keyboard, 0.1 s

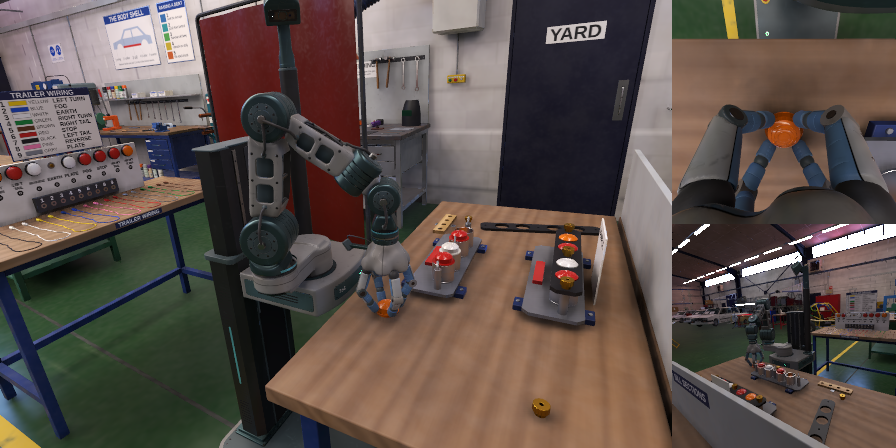R 86 499 790, 0 100 0, 96 0 26, 40, tips 0 -29 158, 30 0 158, 0 30 158, -30 0 158. Base. Camera 524, -2 35 94, 100 7 0

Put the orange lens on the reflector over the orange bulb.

> x15 thumb 0 6 -1 index -9 0 -3 middle 0 -9 -2 ring 9 0 -3
